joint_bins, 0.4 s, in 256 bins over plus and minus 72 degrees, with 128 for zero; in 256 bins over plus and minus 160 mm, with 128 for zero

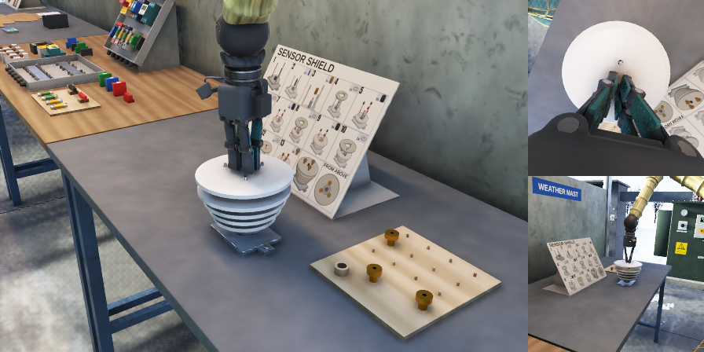R joints 134 38 13 118 -71 -37 -40, 623 -339 157, 0 0 -100, 100 -5 0, 8. Torso joints 775. Camera -137 -812 555, 78 44 -43, 49 -87 0

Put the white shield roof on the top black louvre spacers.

126 127 128 128 127 130 129 1 128
